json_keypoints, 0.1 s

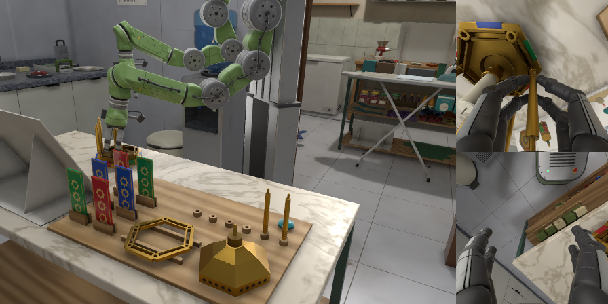R 451 -285 1001, 0 0 -100, 0 100 0, 126, tips 18 -74 147, 18 74 147, -18 74 147, -18 -74 147. L 584 111 890, 20 -5 -98, 21 98 -1, 10, tips 19 14 145, 18 -12 146, -18 -7 145, -18 8 145. Base. Camera 716 1288 1315, -41 -84 -35, -90 43 3
{"right": {"points": [450.7, -285.0, 1121.1, 450.5, -358.0, 1001.0, 450.6, -211.9, 1001.2], "thumb": [18.4, -73.8, 146.7], "index": [18.4, 73.7, 146.7], "middle": [-18.4, 73.7, 146.7], "ring": [-18.4, -73.6, 146.7]}, "left": {"points": [560.3, 117.2, 1007.6, 587.0, 125.4, 889.9, 580.7, 96.0, 890.3], "thumb": [18.6, 14.4, 145.1], "index": [18.4, -11.7, 145.9], "middle": [-18.4, -7.2, 144.9], "ring": [-18.4, 7.7, 144.8]}, "base": [0.0, 0.0, 0.000]}

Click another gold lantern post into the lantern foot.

{"right": {"points": [451.3, -284.8, 1120.7, 451.1, -357.9, 1000.7, 451.1, -211.8, 1000.7]}, "left": {"points": [560.8, 116.8, 1019.9, 588.7, 132.5, 902.0, 579.2, 88.2, 902.6], "thumb": [18.6, 22.4, 146.1], "index": [18.4, -20.6, 145.9], "middle": [-18.4, -19.2, 145.9], "ring": [-18.4, 18.7, 145.8]}, "base": [-0.1, 0.0, 0.000]}
